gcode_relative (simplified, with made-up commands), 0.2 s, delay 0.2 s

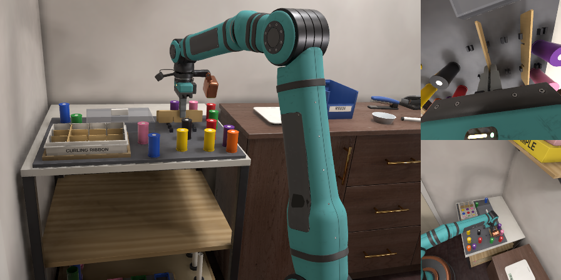R 800 13 66, 0 0 -100, 97 -25 0, 2. Camera -419 592 481, 81 -47 -35, -48 -88 6

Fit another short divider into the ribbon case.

G91 G1 X-6.1 Y29.1 Z12.1 A-0.6 B0.1 C7.8 S0.0
